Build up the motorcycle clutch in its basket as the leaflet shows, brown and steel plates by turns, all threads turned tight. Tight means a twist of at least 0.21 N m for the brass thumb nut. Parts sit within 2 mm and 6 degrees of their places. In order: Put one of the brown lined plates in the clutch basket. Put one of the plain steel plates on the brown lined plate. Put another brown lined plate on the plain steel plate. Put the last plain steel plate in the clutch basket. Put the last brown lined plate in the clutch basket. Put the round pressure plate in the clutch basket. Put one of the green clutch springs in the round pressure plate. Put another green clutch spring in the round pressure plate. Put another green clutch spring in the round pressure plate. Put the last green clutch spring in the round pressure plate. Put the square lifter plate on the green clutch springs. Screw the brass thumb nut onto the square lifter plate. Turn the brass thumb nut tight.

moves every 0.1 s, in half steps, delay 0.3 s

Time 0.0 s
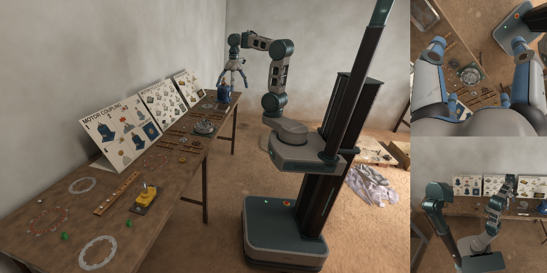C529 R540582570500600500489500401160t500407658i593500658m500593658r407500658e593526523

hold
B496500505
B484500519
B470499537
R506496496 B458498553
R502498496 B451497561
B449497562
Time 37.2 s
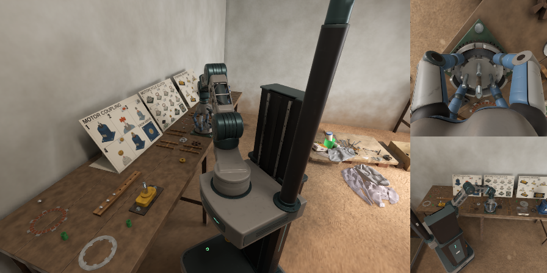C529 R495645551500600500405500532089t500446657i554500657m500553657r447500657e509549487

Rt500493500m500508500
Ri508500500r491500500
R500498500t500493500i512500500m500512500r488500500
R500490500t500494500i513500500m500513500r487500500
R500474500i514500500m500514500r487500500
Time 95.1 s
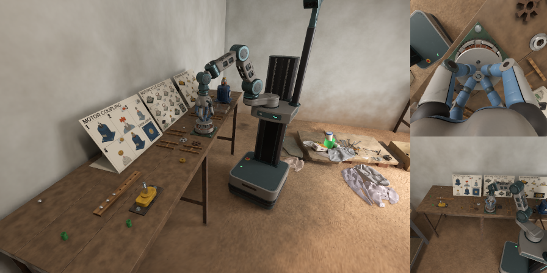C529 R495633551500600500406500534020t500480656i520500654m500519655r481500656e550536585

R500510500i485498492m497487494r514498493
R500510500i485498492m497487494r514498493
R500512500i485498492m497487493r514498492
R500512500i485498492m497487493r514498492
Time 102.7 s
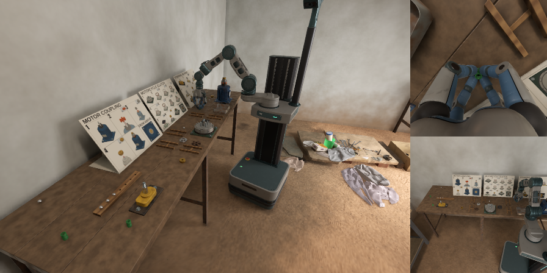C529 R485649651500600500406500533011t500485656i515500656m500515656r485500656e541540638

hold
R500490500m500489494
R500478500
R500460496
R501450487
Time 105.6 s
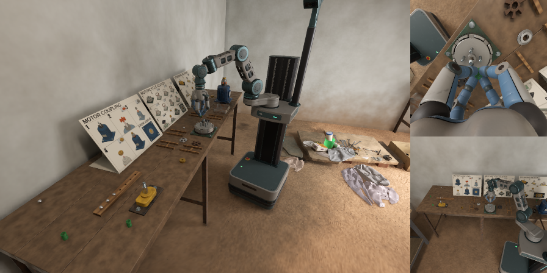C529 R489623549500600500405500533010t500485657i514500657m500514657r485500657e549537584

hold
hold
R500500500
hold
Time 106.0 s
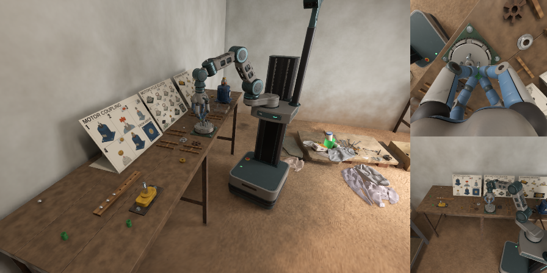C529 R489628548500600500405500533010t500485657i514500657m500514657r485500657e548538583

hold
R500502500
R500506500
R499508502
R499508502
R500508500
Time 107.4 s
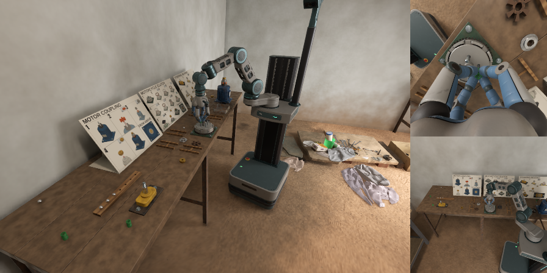C529 R489632548500600500405500533010t500485657i514500657m500514657r485500657e546539582

R500512500
R500512500
R500510500
R500510500
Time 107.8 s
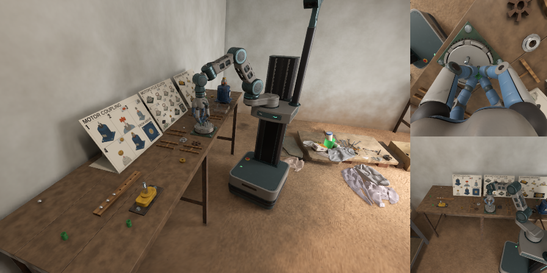C529 R489635548500600500405500533010t500485657i514500657m500514657r485500657e546540582

R500510500
R500508500
hold
hold
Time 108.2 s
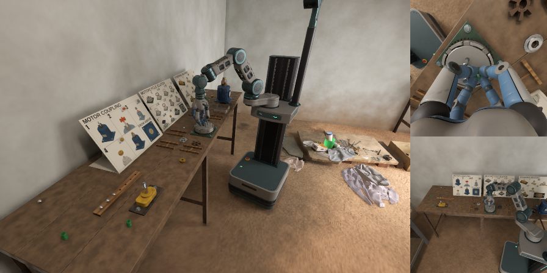C529 R489637548500600500405500533010t500485657i514500657m500514657r485500657e545541581

hold
Rt500503498i494500497m500495497r506500497
Rt500500499i499500500m500501500r499500500
Rt500498500i502500500m500502500r498500500
Rt500498500i502500500r498500500
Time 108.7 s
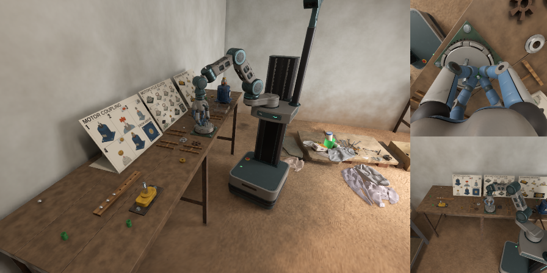C529 R489638548500600500405500533010t500485656i514500657m500515657r485500657e545541581

R502494501m500501500r498500500
R502484501t500496500i503500500m500503500r496500500
R500468500t500487501i512500500m500512500r486500500
R500452500i513500500m500513500
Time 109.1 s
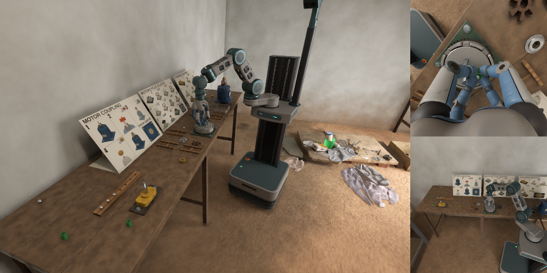C529 R489638548500600500405500533014t500483656i517500657m500517657r484500657e545541581

R500450509t500491501r490500501
R500462524500502500500
R501476548500508500500
R502486575500512500500
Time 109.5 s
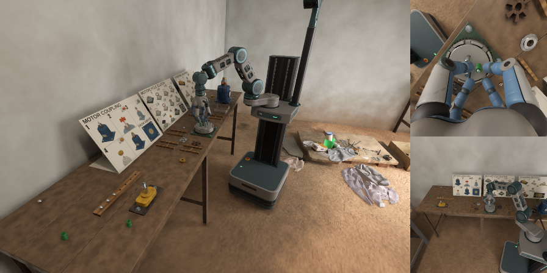C529 R489629549500600500405500532038t500471657i528500657m500528657r471500657e548538583

R505494594500514500500e514480558
R503500606501516498500
R504502611501516498500
R505504612500516500500
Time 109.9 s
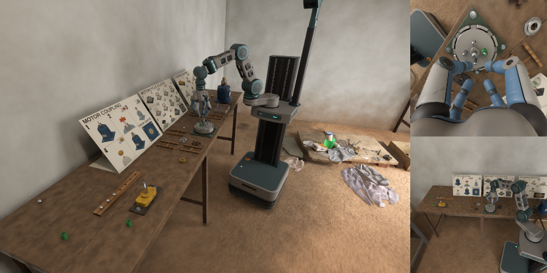C529 R490625563499600500408499539041t500470657i530500657m500530657r470500658e551534592

R505504612500516500500
R505506612501514498500
R504506611501514498500
R504506611500514500500
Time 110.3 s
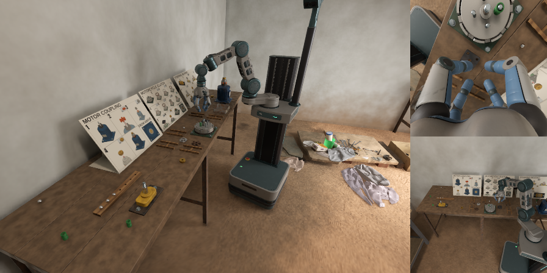C529 R490626587499600499414500550041t500470657i530500657m500530657r470500658e554531604

R503506613502514501500
R503508613502512501500
R504508611501512498500
R505506612501514498500
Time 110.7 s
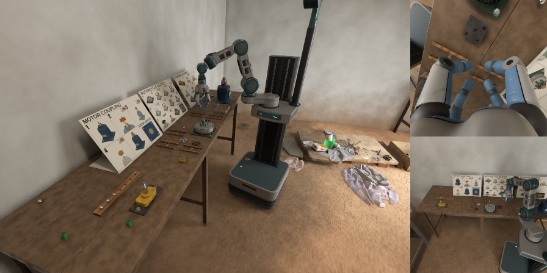C529 R491628611500600500419500559041t500470657i530500657m500530657r470500658e556530615

R505506612500514500500
R504508611502512501500e497506557
R504508611502512501500
R503506613500514500500
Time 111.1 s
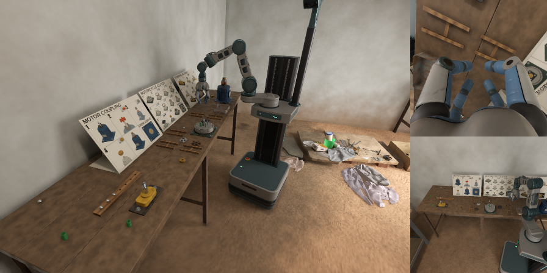C529 R492629635500600500425500566041t500470657i530500657m500530657r470500658e555530625

R504508611500514500500
R504508611500514500500
R504508611502514501500
R504508611502514501500
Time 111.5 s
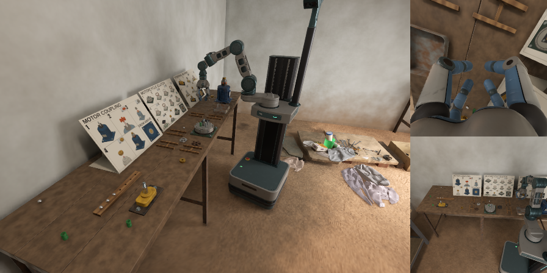C529 R492631658500600500432500573041t500470657i530500657m500530657r470500658e553533638

R504508611502514501500
R505508613500516500500
R504506611500516500500
R504506611502514501500
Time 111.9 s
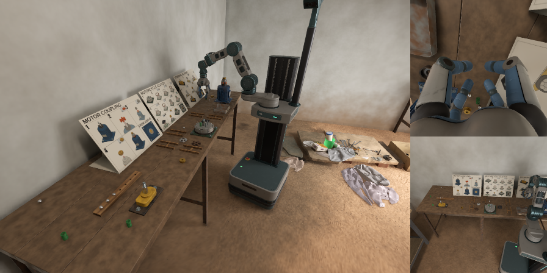C529 R493633682500600500440500580041t500470657i530500657m500530657r470500658e550537650

R503508606502514501500
R504508600502514501500
R503508587501512503500
R501508568501508503500
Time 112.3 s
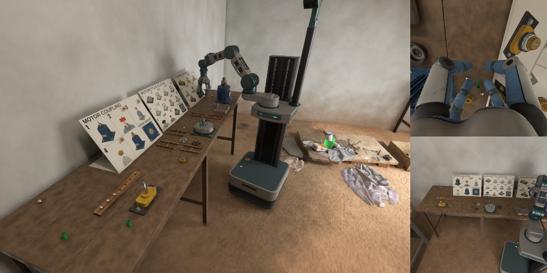C529 R494634706501600500449501586041t500470657i530500657m500530657r470500658e547545665

R501508546502506501500
R501508529502504501500
R500506515
hold
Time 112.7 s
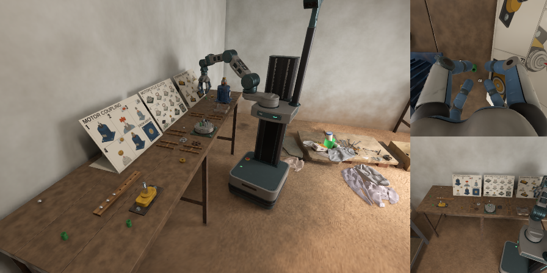C529 R494636721500600500455500589041t500470657i530500657m500530657r470500658e546552674

hold
hold
hold
hold
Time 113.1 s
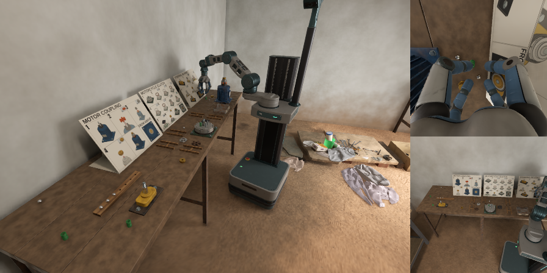C529 R494637723500600500455500590041t500470657i530500657m500530657r470500658e546553676

R501510498
R501522498
R500536500
R502542501
R503542499
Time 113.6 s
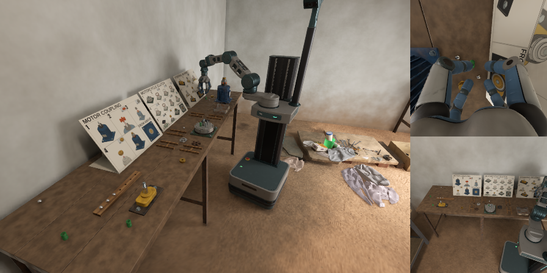C529 R494638723500600500455500589041t500470657i530500657m500530657r470500658e546554676

R501532498
R500522500
R500514500
hold
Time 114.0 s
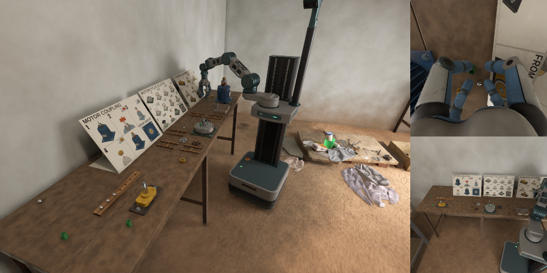C529 R494647723500600500455500590041t500470657i530500657m500530657r470500658e544556677

hold
Rt500506500i495500500m500495500r506500500
R500500500t500512500i489500500m500489500r512500500
Rt500512500i489500501r512500500
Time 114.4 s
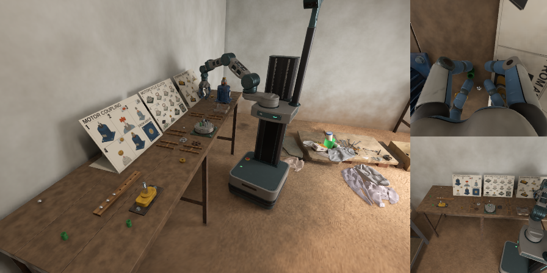C529 R494649723500600500455500590041t500470657i530500657m500530657r470500658e544557677

Rt500505500i496500501m500491501r506500500
Rt500499499i495500500m500496500r500500499
Rt500504499i497500499m500499500r505500498
Rt500507497i493500496m500496497r510500496
